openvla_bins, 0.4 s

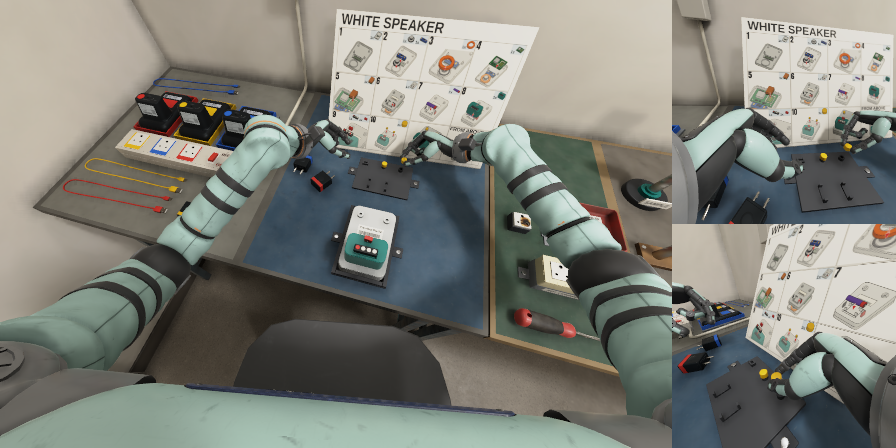R 175 -164 634, -75 46 48, -23 -86 45, 3, tips 13 27 105, 13 49 106, 6 37 55. L 23 -175 582, 76 32 57, -2 88 -47, 16, tips 13 -19 105, 13 -60 105, 5 -37 62. Base. Head 4 54. Camera 539, -1 -47 -88

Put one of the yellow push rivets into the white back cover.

128 128 128 128 128 128 0 128 128 128 128 128 128 128 128 128 127 123 138 128 127 108 52 128 128 128 128 128 128 128 128 128 128 128 128 128 128
